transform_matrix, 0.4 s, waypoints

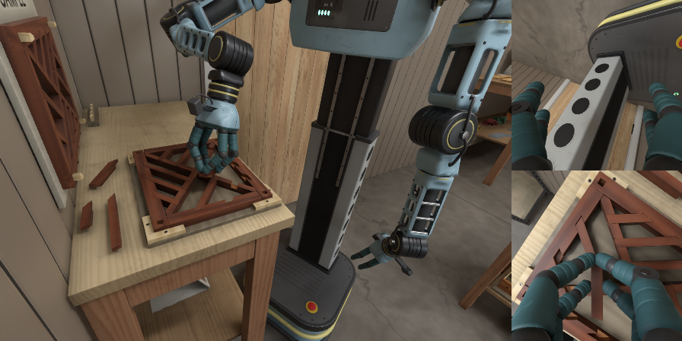R 450 -100 949, 36 6 -93, 19 -98 1, 0, tips 19 -8 131, 19 6 130, -19 13 131, -19 -13 131. L 26 232 562, -51 -32 -80, 84 -37 -39, 112, tips 19 66 131, 19 -66 131, -19 -66 131, -19 66 131. Base. Camera 760 237 1220, -70 -49 -52, -60 80 6
right matrix: 0.914 0.185 0.362 0.450 0.175 -0.983 0.062 -0.100 0.367 0.007 -0.930 0.949; gripper: 0.000; thumb: 0.019 -0.008 0.131; index: 0.019 0.006 0.130; middle: -0.019 0.013 0.131; ring: -0.019 -0.013 0.131
left matrix: 0.172 0.844 -0.508 0.026 0.874 -0.369 -0.317 0.232 -0.455 -0.389 -0.801 0.562; gripper: 0.112; thumb: 0.019 0.066 0.131; index: 0.019 -0.066 0.131; middle: -0.019 -0.066 0.131; ring: -0.019 0.066 0.131
base: 0.000 0.000 0.000

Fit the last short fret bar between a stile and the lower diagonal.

right matrix: 0.803 0.499 0.326 0.445 0.464 -0.866 0.184 -0.041 0.374 0.003 -0.927 0.934; thumb: 0.019 -0.006 0.130; index: 0.019 0.002 0.129; middle: -0.019 0.009 0.130; ring: -0.019 -0.008 0.129
left matrix: 0.172 0.844 -0.508 0.026 0.874 -0.369 -0.317 0.233 -0.455 -0.390 -0.801 0.562
